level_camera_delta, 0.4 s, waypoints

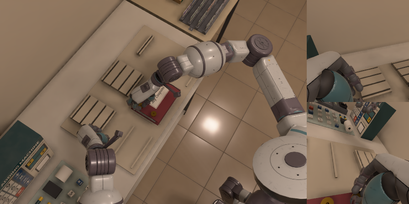R 60 1309 578, 1 100 1, -94 1 -35, 6, tips 26 48 150, 33 72 152, 8 77 153. L -99 1178 388, 31 89 34, 85 -9 -52, 17, tips 21 -39 153, 30 -76 155, 6 -76 155. Base. Camera 1386, 8 91 41, 100 -9 0

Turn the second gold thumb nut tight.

R499506501498437500494t498517493i500492497m500488495 L499501500500500500499t500500500m500500500 B500500500
